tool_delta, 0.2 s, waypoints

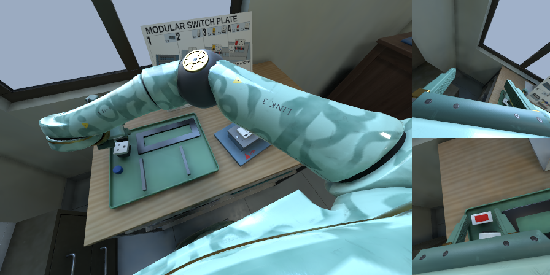R -314 407 273, -17 84 52, 95 0 32, 57. L -488 40 -13, -48 56 68, 78 -9 62, 110. Base. Head -23 57. Camera 1189, 0 84 54, 100 0 0

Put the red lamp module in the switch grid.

R501500500499500501460 L500500500 E501500
